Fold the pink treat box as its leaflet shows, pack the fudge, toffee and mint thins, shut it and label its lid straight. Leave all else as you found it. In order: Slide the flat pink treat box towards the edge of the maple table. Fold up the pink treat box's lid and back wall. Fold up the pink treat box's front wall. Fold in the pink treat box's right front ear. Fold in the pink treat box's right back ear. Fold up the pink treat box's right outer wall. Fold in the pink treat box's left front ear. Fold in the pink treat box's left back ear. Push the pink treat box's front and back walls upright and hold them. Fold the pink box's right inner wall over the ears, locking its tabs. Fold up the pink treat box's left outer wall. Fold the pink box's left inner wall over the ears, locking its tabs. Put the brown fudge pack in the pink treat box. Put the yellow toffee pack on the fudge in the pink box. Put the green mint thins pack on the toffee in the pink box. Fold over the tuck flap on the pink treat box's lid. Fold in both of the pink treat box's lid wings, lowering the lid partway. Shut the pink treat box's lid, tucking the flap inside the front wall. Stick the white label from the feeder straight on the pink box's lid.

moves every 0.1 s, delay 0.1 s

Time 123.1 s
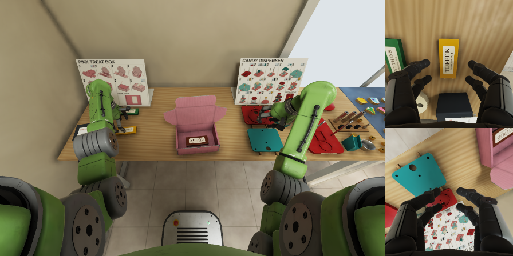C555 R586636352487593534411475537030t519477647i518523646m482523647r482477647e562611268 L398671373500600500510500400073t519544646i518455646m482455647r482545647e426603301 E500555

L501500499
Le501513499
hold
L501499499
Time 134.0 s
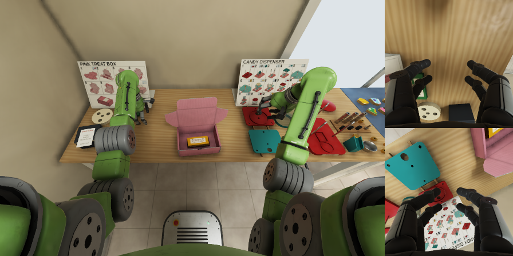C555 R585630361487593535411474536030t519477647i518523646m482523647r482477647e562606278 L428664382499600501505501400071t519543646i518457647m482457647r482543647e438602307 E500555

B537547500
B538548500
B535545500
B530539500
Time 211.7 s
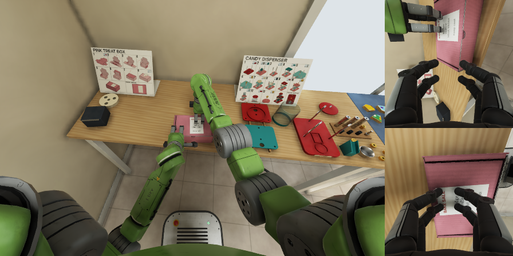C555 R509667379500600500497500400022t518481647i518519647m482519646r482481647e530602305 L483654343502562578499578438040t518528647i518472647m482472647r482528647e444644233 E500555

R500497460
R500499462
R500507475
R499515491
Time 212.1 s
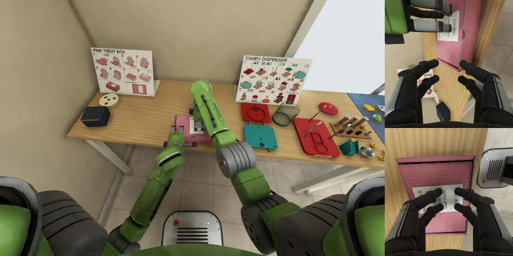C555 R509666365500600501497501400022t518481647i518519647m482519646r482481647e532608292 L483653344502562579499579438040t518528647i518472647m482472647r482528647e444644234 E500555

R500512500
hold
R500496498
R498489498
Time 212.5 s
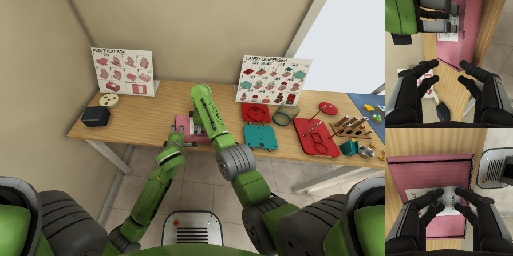C555 R509669364500600500497500400020t518483646i518519647m482519646r482483646e533610291 L483654344502562579499579438040t518528647i518472647m482472647r482528647e444644234 E500555

R488488499
R479494499
R483506499
R493514499
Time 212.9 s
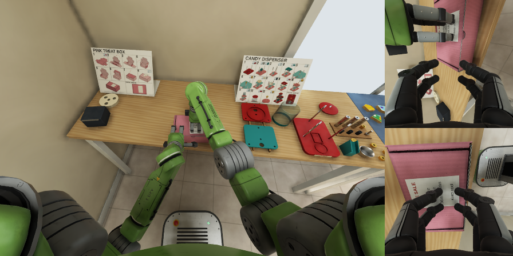C555 R503666364500600500497500400022t518481647i518519647m482519646r482481647e530608291 L483654344502562579499579438040t518528647i518472647m482472647r482528647e444644234 E500555

R499511499
R501503499
R501496498
R501490498
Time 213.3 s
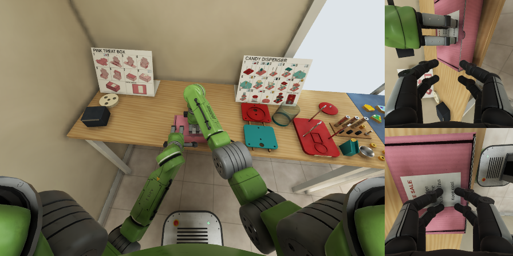C555 R502669364500600500497500400021t518482647i518519647m482519646r482482646e529609292 L483654344502562579499579438040t518528647i518472647m482472647r482528647e444644234 E500555

R500489499
hold
hold
hold
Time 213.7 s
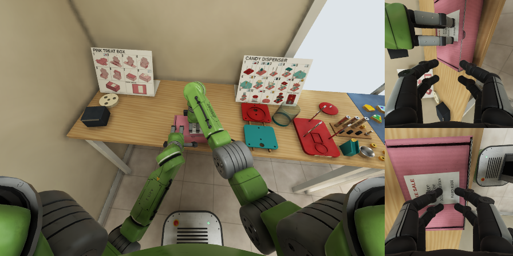C555 R502666364500600500497500400022t518481647i518519647m482519646r482481647e530607291 L483654344502562579499579438040t518528647i518472647m482472647r482528647e444644233 E500555

R505483496507500499500t500498500i500503500m500503500r500498500 L481493503501500500500t500502500i500498500m500498500r500502500
R511467492514500499500t500492500i500508500m500508500r500492500 L462486507502500500500t500505500i500495500m500495500r500505500
R521462489515500500500t500487500i500513500m500513500r500487500 L453482507503500500500
R532466489512500500500i500511500m500511500 L453482506504500500500
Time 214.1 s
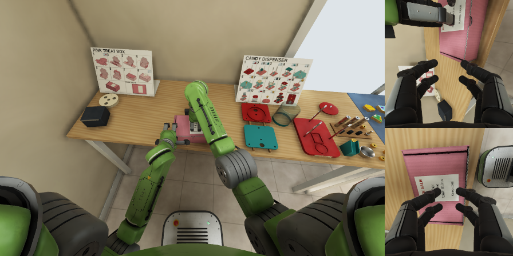C555 R505657362501599513497513401032t518476647i518524647m482524647r482476647e531609285 L472650345502561579499579439046t518531647i518469647m482469647r482531647e445643230 E500555

R542474492508500500500r500493500 L454483508
R548482495504500499500i500503500m500503500 L457485509502499501500
R550487496502500499500 L473490506502499501500
R550488496 L490496502
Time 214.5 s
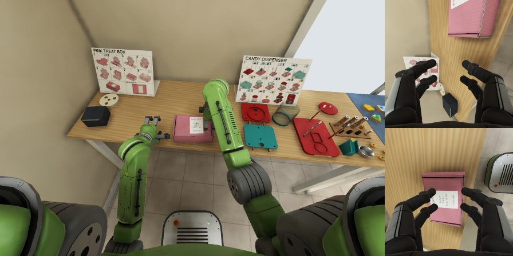C555 R523647360501597523497523403049t518467647i518532647m482532647r482468647e539611276 L454643350502558582499582443050t518533647i518467647m482467647r482533647e449643230 E500555

R550487494501500500500e516506494 Le500499500
R546487494502500499500e514507495
R529492495e508504497
Re503500500
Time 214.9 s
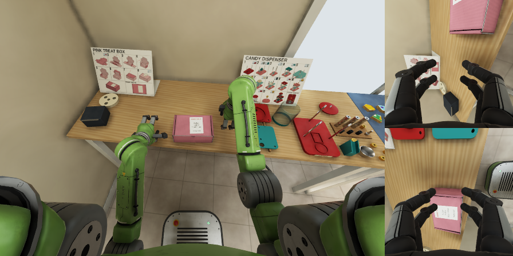C555 R542642358501597526497526403049t518467647i518532647m482532647r482467647e546613272 L453642350502557582498582443050t518533647i518467647m482467647r482533647e449642230 E500555

hold
R499500500500500500500
hold
hold
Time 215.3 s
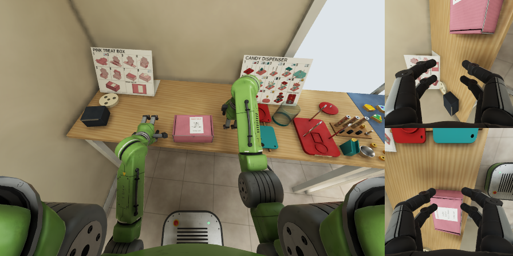C555 R544642358501597526497526403049t518467647i518532647m482532647r482467647e547613271 L453642350502557582499582443050t518533647i518467647m482467647r482533647e449642230 E500555

hold
L500499498
L501499497
hold
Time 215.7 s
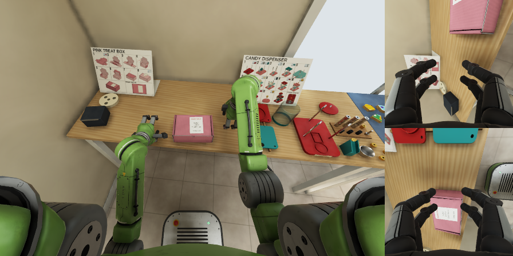C555 R544641358501597526497526403049t518467647i518532647m482532647r482467647e547613272 L453642350502557582499582443050t518533647i518467647m482467647r482533647e449642230 E500555

hold
L500499499
hold
hold
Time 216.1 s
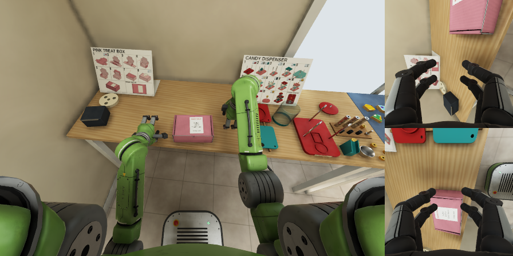C555 R544642358501597526497526403049t518467647i518532647m482532647r482467647e547613271 L453642349502557582499582443050t518533647i518467647m482467647r482533647e449642230 E500555

hold
hold
hold
hold
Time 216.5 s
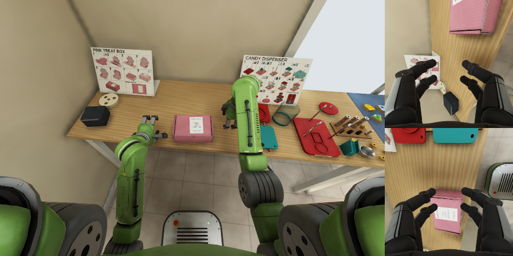C555 R544642358501597526497526403049t518467647i518532647m482532647r482467647e547613271 L453642349502557582499582443050t518533647i518467647m482467647r482533647e449642230 E500555

done
